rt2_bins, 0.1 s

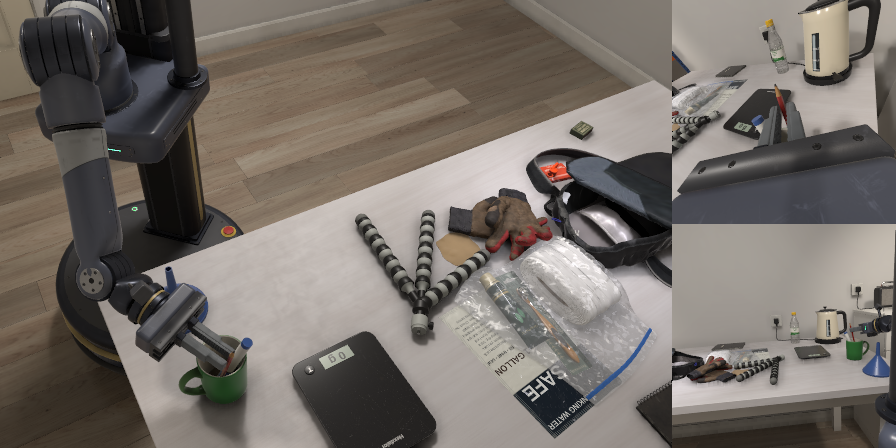R 583 488 143, 25 94 -24, 97 -25 1, 11. Camera 1011 715 964, -67 -11 -74, -24 97 7

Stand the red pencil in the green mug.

0 128 128 128 128 128 128 202
